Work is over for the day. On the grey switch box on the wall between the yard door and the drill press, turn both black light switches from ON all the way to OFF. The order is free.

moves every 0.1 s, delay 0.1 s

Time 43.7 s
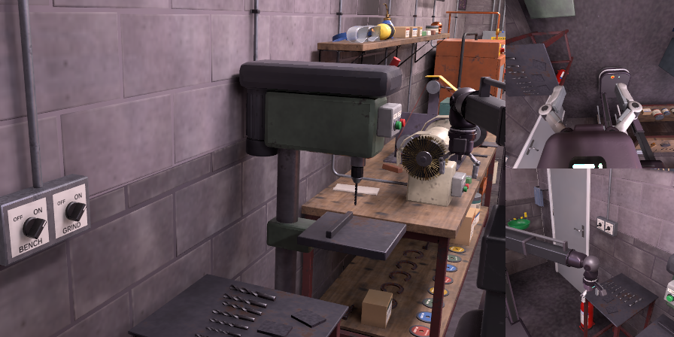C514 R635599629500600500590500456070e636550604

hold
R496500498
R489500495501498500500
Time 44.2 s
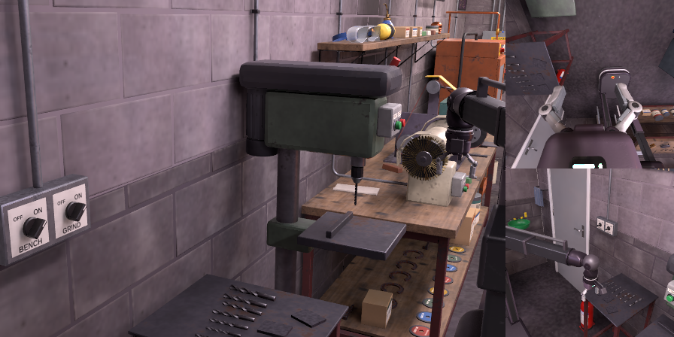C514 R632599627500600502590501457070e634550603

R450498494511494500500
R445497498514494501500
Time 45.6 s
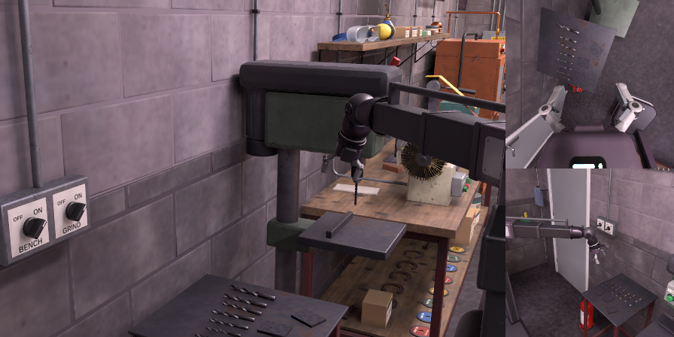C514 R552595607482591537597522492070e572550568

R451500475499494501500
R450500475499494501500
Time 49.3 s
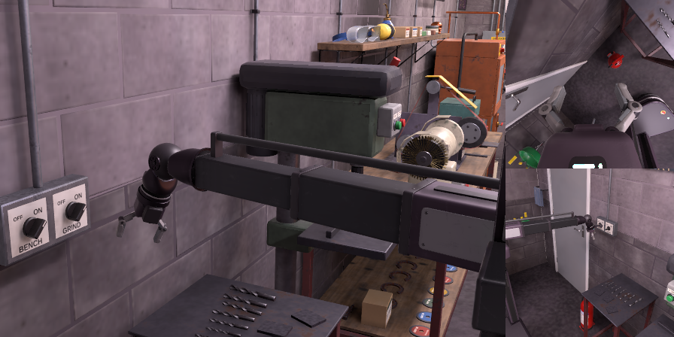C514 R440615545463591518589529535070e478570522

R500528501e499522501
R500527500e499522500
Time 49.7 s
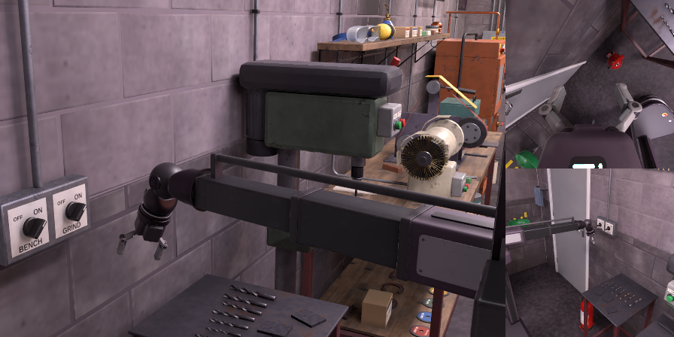C514 R440625546463591518589529535070e478580523

R500527500e500521500
R500527500e500521500
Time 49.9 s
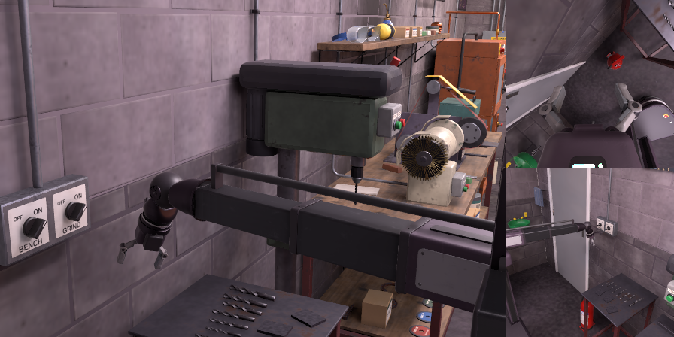C514 R440630546463591518589529535070e478585523

R501526500e500522500
R501527500e500522500
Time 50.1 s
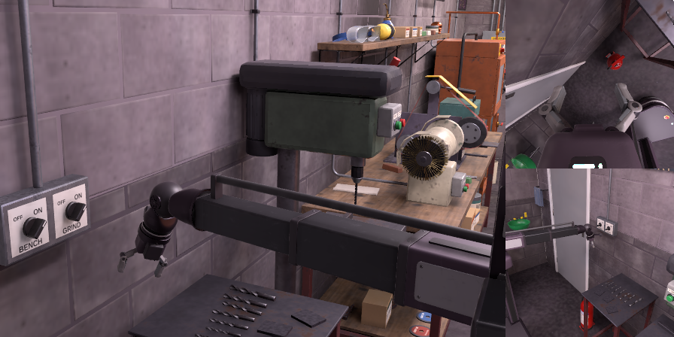C514 R440635546463591518589529535070e478590523

R500527500e499522500
R500527500e499522500
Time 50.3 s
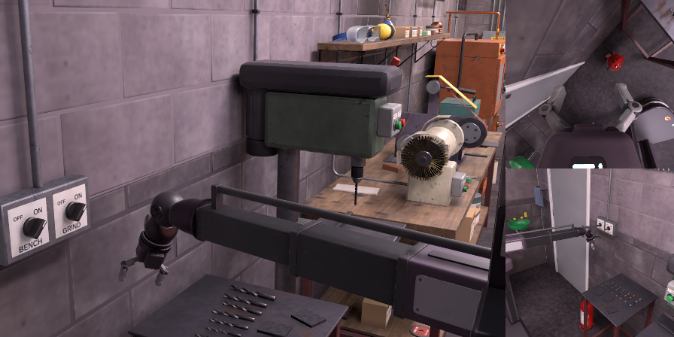C514 R440640545463591518589529535070e478595522

R500524500e501522500
R500519500e502521499
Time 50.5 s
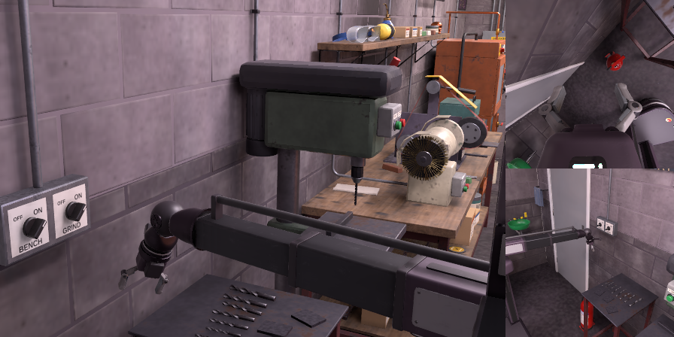C514 R440645545462591518589530535070e478600522

R500513500e501514499
hold
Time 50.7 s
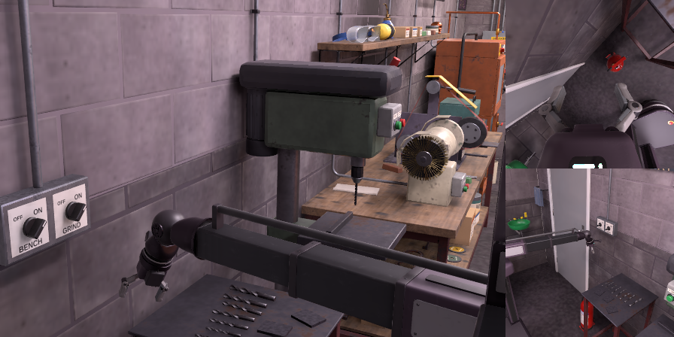C514 R440649545461590519588530535070e479604522

hold
R496497503501500503500
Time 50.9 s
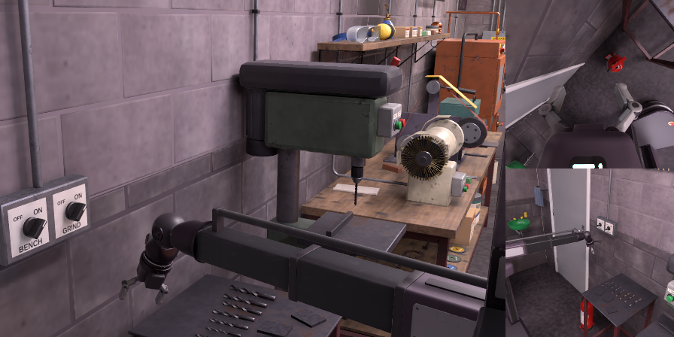C514 R440650545461590519588530535070e479606522

R490494506504500507495
R481488510507500513500
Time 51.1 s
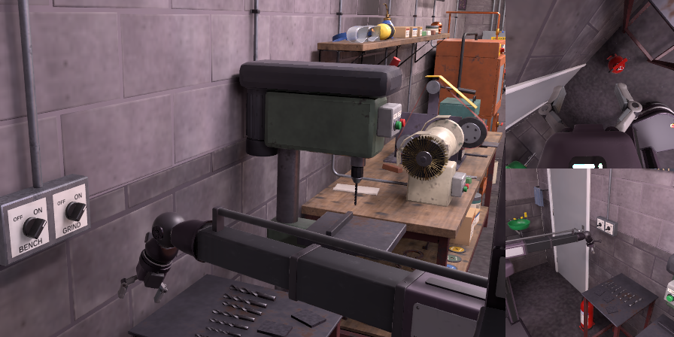C514 R439649546459589520587533536070e479606522

R475481512509500518492
R473475514510500521500
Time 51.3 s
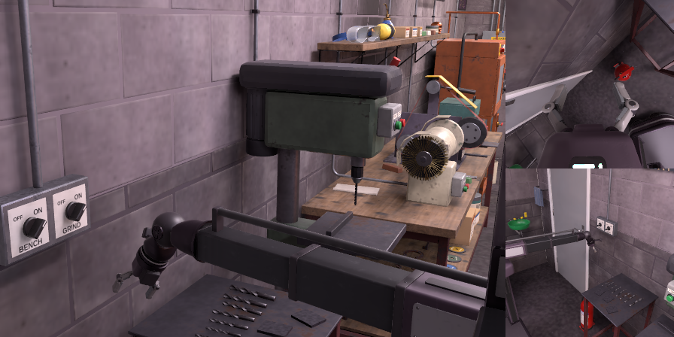C514 R434646549449582525583540538064e479606522

R473471514511500523495
R475468513512500523500
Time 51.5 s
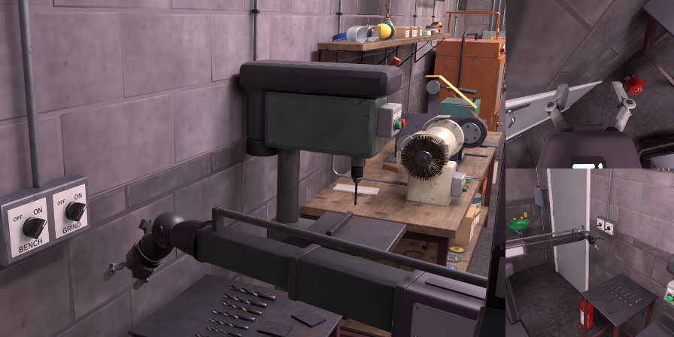C514 R428640552437571531576550541060e479606522

R477465511512500523494
R480462509511500523500
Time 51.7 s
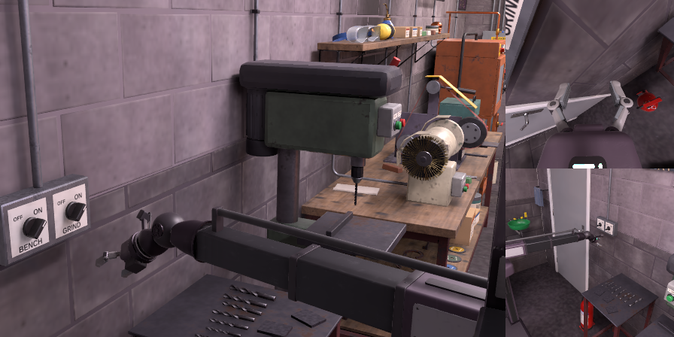C514 R422633554426556537567558546056e479606522

R483460508511500522494
R487464507510500519500
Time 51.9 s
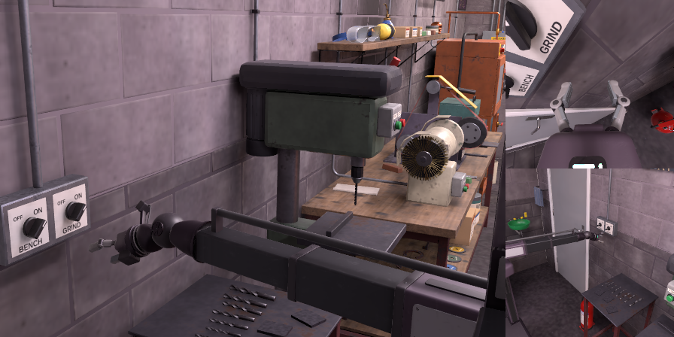C514 R418625556418540540556565551051e478606522

R490469505509500517495
R493474503507500514500
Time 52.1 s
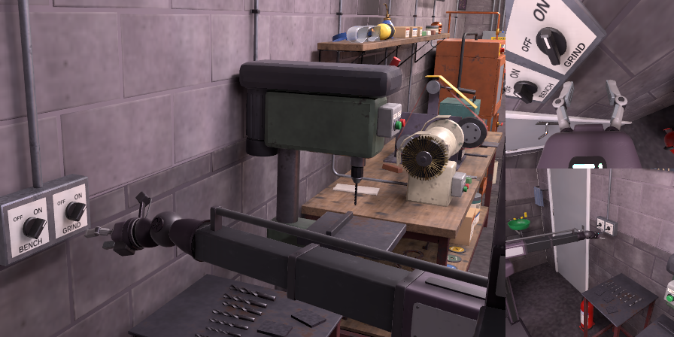C514 R415618557413526543548568555046e478605523

R495478502506500512500
R496481501505499510497
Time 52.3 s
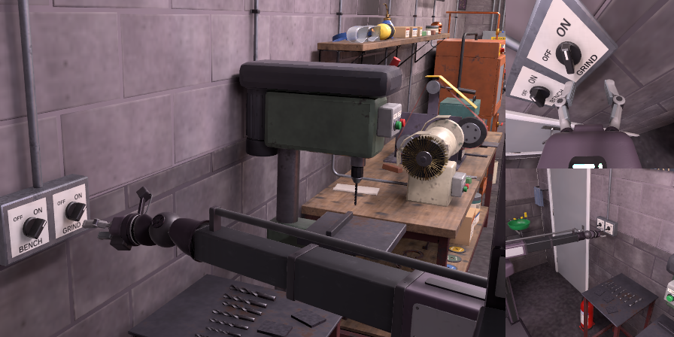C514 R414613558411515544541570558043e477606523

R496484501505500508500
R495486502504500507495
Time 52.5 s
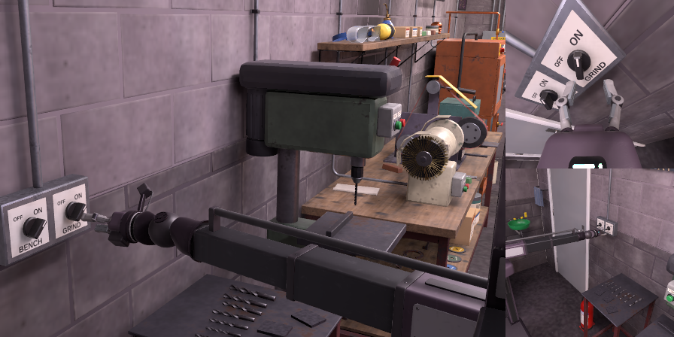C514 R413610558410508544536571561040e477606523

R494491502502500505500
R495495502
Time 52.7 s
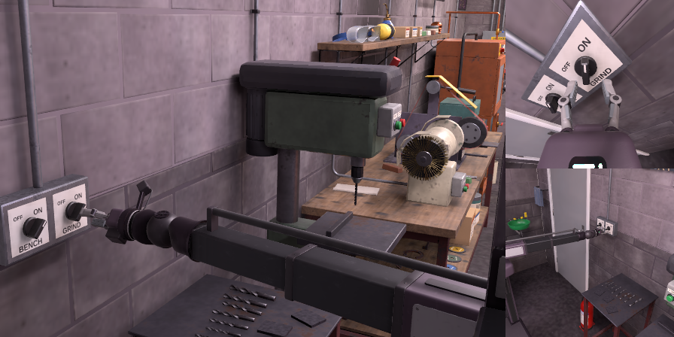C514 R412607559410503544533571563036e476606523

R497497501501500501500
hold
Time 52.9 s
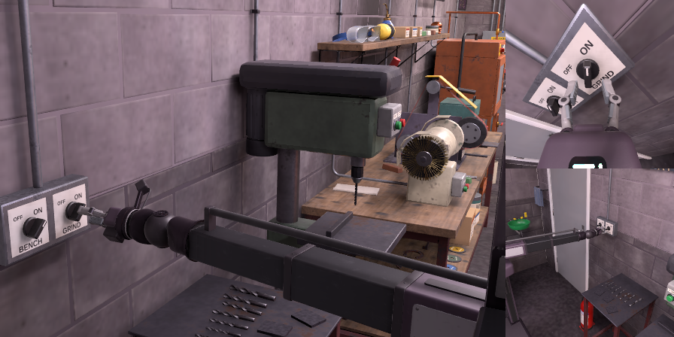C514 R411606559410501544532571563036e475606523

hold
R501500500
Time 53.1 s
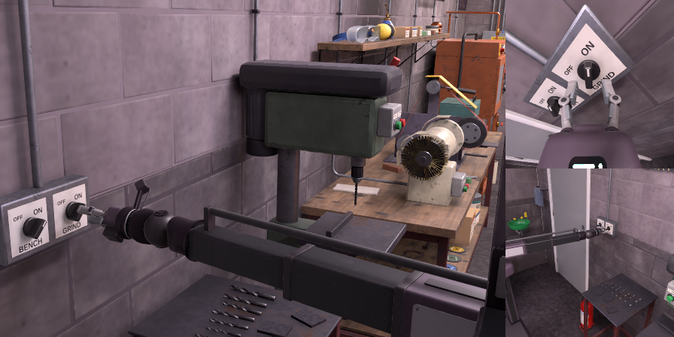C514 R411606559410501544532571563036e475606523

hold
hold
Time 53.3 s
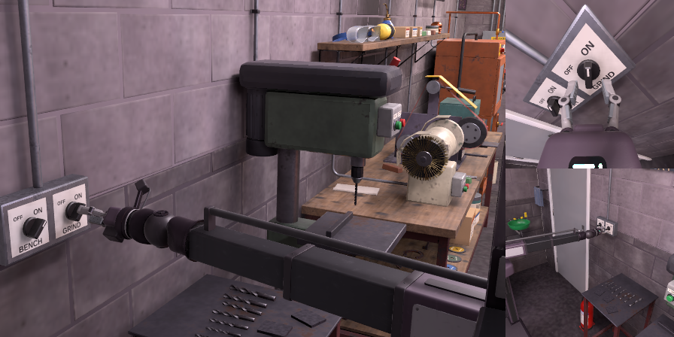C514 R411606559410501544532571563036e475606523

R493500504
R487500508
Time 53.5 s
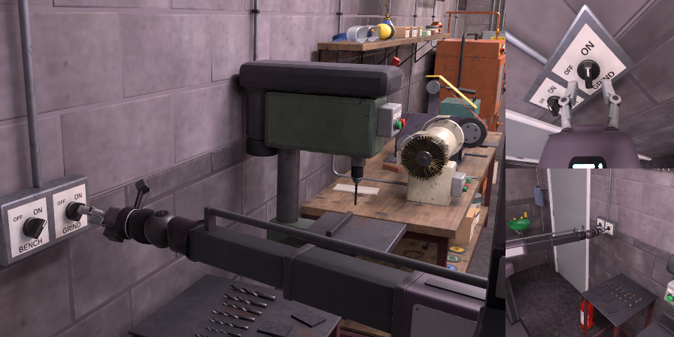C514 R411606559410501544532571563036e475606523

R488500507
R494499504
